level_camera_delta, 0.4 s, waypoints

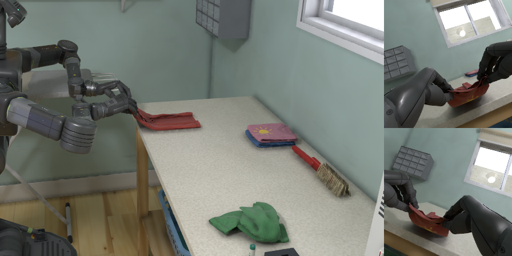R -216 685 1719, 53 61 59, 64 -74 19, 0, tips 15 38 126, 20 53 126, 4 52 127, -13 47 121, -28 49 109. L -246 686 1823, 77 61 -21, -64 74 -19, 0, tips 15 -38 126, 22 -51 126, 4 -52 125, -13 -47 122, -28 -49 109. Base. Camera 1638, 1 40 92, 100 -3 0

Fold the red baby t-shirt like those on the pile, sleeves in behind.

R482474494494500522500t503523491i500487495m501493497l500501500 L481474495494500522500t502478492i498512495m501505498r500500500l500500500 B500500500
